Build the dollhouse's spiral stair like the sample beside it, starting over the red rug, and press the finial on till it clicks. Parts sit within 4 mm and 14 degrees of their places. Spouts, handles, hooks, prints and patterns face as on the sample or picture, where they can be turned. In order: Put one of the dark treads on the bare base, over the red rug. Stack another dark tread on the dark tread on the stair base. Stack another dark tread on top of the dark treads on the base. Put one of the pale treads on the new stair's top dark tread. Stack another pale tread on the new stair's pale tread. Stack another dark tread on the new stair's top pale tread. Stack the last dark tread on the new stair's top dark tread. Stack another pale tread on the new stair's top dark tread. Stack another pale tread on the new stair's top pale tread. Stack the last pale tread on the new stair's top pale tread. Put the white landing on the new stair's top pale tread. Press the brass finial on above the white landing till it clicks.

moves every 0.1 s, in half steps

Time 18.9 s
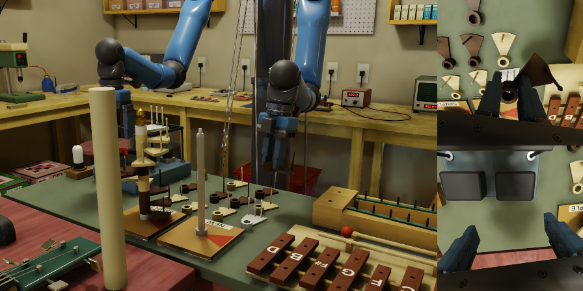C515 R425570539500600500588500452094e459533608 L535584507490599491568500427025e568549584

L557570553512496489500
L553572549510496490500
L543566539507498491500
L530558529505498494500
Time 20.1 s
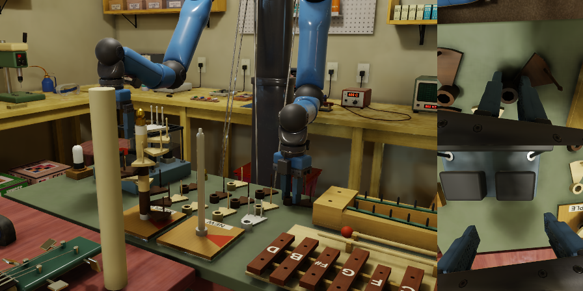C515 R425570539500600500588500452094e459533608 L550611520502600499570498429025e574552597

hold
hold
hold
L500496500
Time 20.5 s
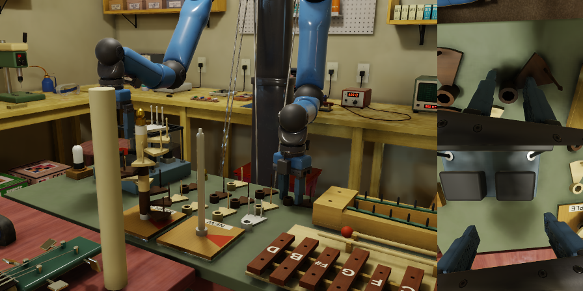C515 R425570539500600500588500452094e459533608 L550611520502600499570498429040e574552597

L499478502499498504500
L499460504498496509500
L501456508492490514500
L500458510482486519500
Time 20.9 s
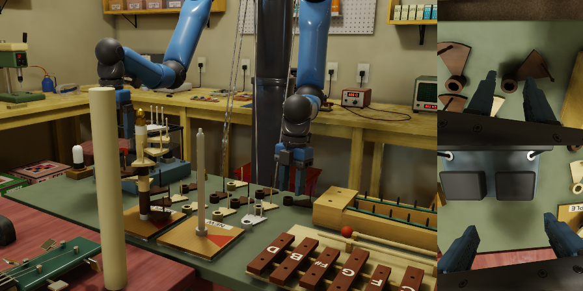C515 R425570538500600500588500452094e459533608 L550604521496600495573500432040e575552600

L498468512478484518500
L498478512476482517500
L498486509476482517500
L499490504476482517500
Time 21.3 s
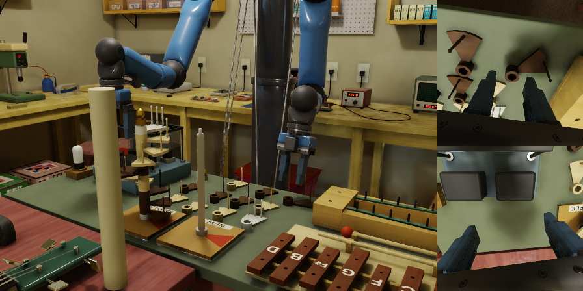C515 R425570539500600500588500452094e459533608 L549599523484596476582499442040e579552614

L497492500476482517500
L498492499475482516500
L500494497474482513500
L500494497476482511500
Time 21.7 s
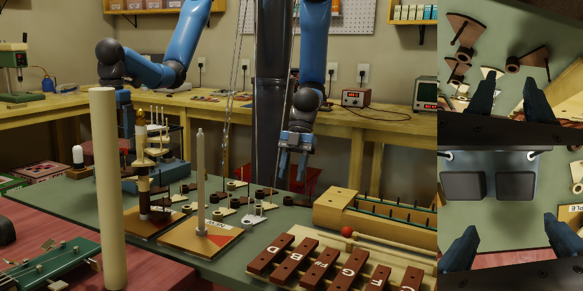C515 R425570539500600500588500452094e459533608 L549597523478587456589500454040e582550626

L501494498480486509500
L500496500487490507500
hold
L500500500497498500500
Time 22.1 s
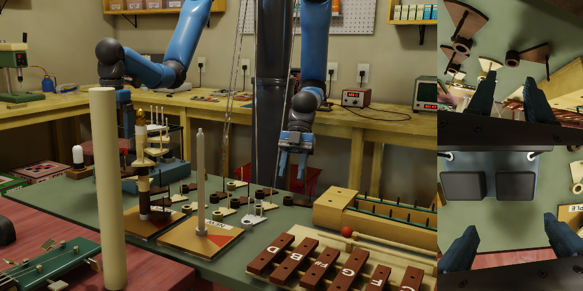C515 R425570539500600500588500452094e459533608 L549596523477581446592500462040e585549632

L501500498
hold
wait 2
L502498501
hold
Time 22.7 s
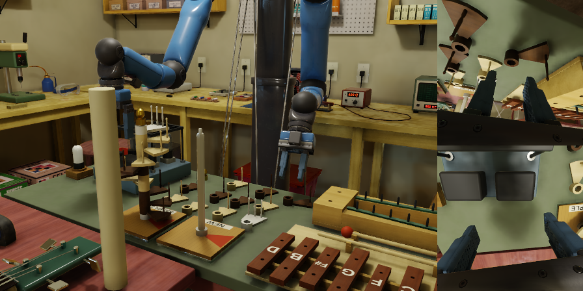C515 R425570539500600500588500452094e459533608 L549596523478580445593500462040e585548632

hold
hold
L498516493500502500503
L494534482
L491544475
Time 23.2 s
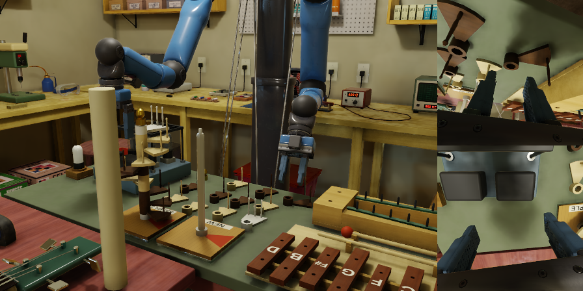C515 R425570539500600500588500452094e459533608 L549600521477580445592500461044e584549630

L490548477
L492538481
L496522489
L498508496
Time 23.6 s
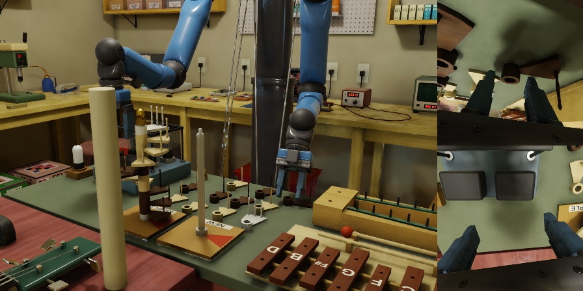C515 R425570538500600500588500452094e459533608 L547608516477580445592500461043e583550625

L500502500
hold
L500500500502500501475
hold
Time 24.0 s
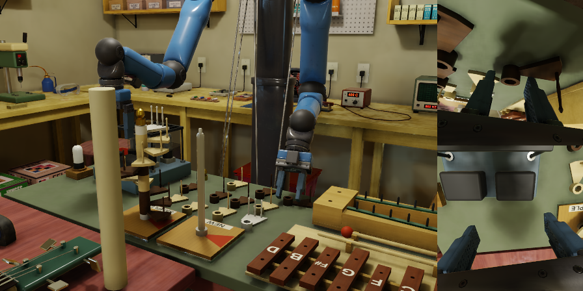C515 R425570539500600500588500452094e459533608 L547609516477581445592500461043e582550625

hold
hold
hold
hold
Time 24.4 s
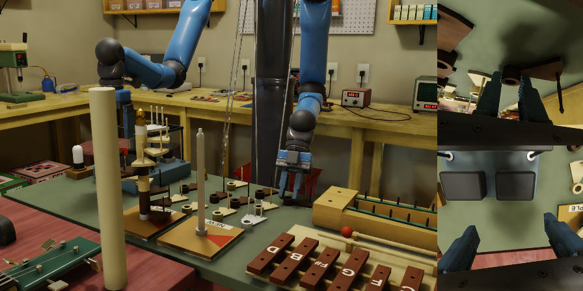C515 R425570539500600500588500452094e459533608 L547609516477581446592500461027e582550624

hold
hold
L500474497500502500500
L497446495
L490422484500504500500
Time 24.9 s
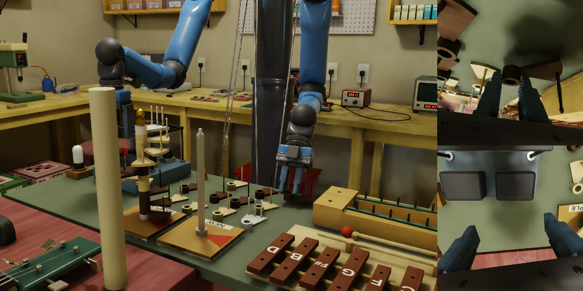C515 R425570539500600500588500452094e459533608 L547603516476581446592500460027e582550624

L482406471500508500500
L470406458500512500500
L459416449500516500500
L448422443500516500500
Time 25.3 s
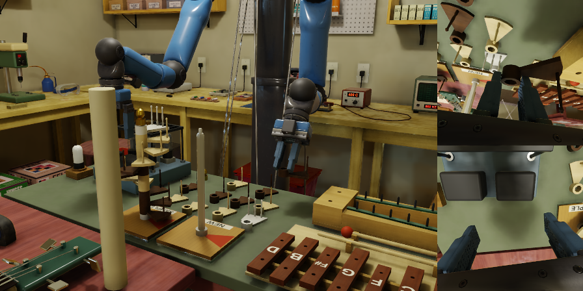C515 R425570539500600500588500452094e459533608 L541585509473581447589500454027e579552613

L441428443500516500500
L434430445500516500500
L433432446499516502500
L431430448499516502500
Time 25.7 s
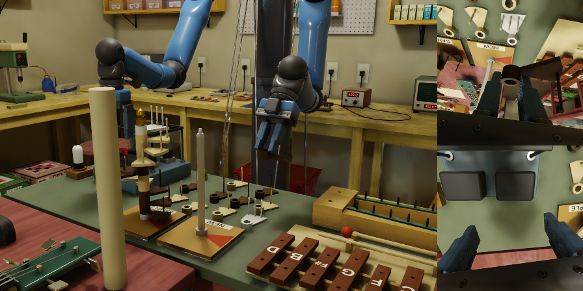C515 R425570539500600500588500452094e459533608 L526567495466580452581500442027e572551592

L433428449500514500500
L436426449500514500500
L439426449500514500500
L439428449500516500500
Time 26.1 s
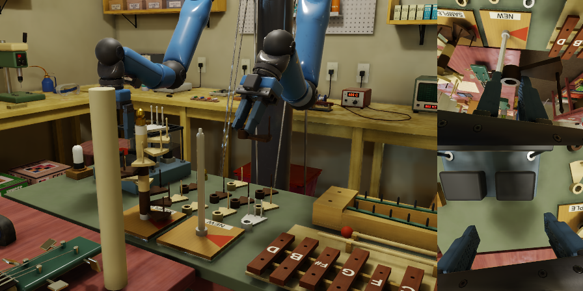C515 R425570539500600500588500452094e459533608 L511551483461581456575500433027e562544572

L437430447500516500500
L434440445499516502500
L431454445499518502500
L439478454500516500500
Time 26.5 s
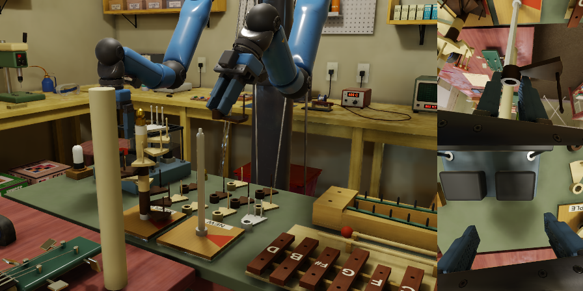C515 R425570539500600500588500452094e459533608 L497538471455581462565500424027e553532555

L452502464500514500500
L471518479499510502500
L486520492
L496514499
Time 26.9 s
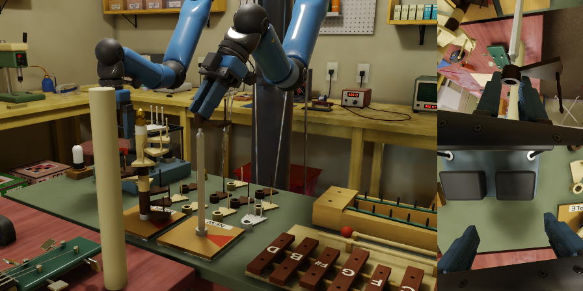C515 R425570538500600500588500452094e459533608 L489540465452580465559500419027e549527551

hold
L502502501
hold
hold
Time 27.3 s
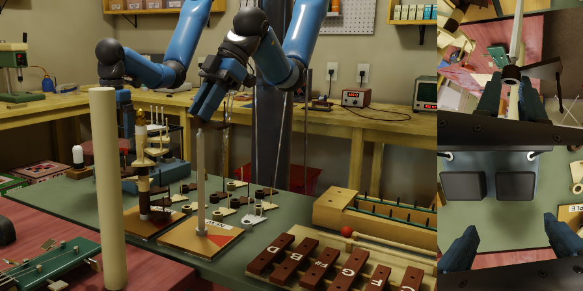C515 R425570539500600500588500452094e459533608 L489541465452580465559500420027e549528551

L503508500
L503516500501500498500
L502518501
L500516500
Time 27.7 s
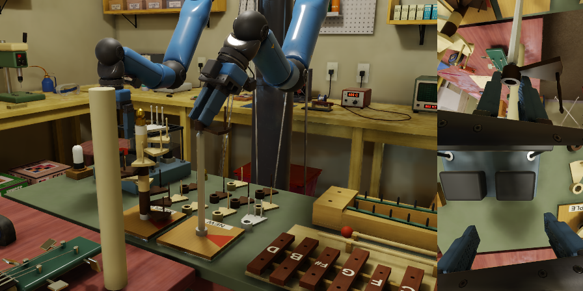C515 R425570539500600500588500452094e459533608 L489544465453581465559500420027e550528551

L500510500
hold
hold
L500502503
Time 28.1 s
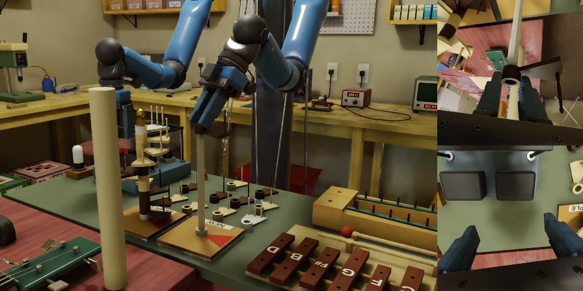C515 R425570539500600500588500452094e459533608 L489545465453581465559500420027e550528552

L500504503
L499508502
L500510500
L500508500
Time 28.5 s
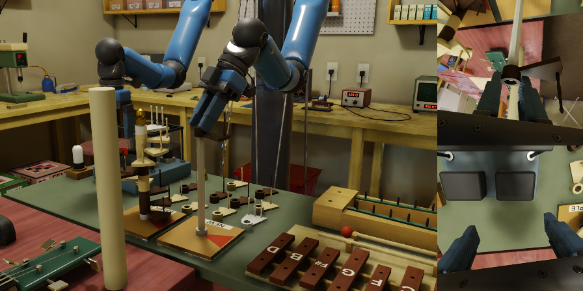C515 R425570539500600500588500452094e459533608 L489547465453581465559500420027e550529552

hold
hold
hold
L502522501
L502550501
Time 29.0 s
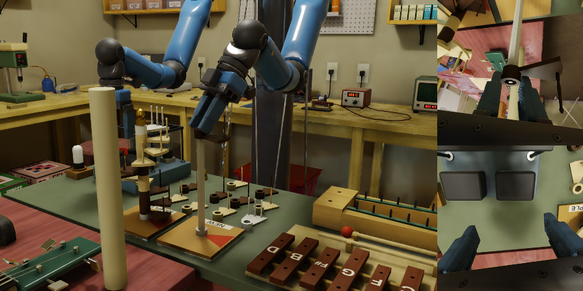C515 R425570539500600500588500452094e459533608 L489549465453581465559500419027e550530553

L500568500
L500576500
L502580501
L502578501
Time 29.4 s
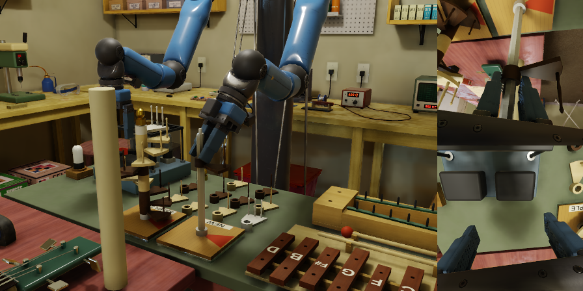C515 R425570539500600500588500452094e459533608 L489566465453581465559500419027e552533556

L500580503
L499580502
L500578500
L500578500
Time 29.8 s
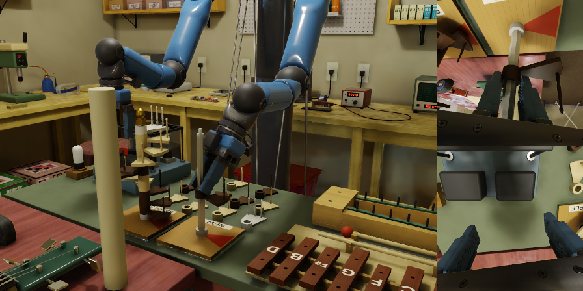C515 R425570539500600500588500452094e459533608 L489584465452581465559500419027e553534557

L502576501
L502570501
L500552500
L500532500500500500515
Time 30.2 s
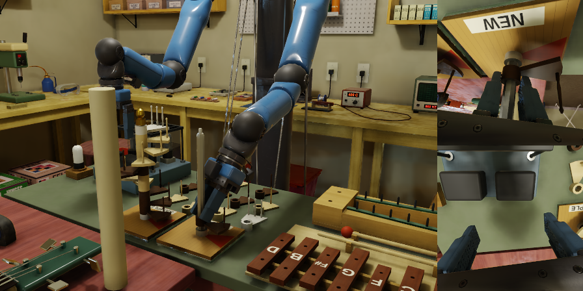C515 R425570539500600500588500452094e459533608 L489599465452581465559500419027e552532555

L500514500
hold
hold
hold
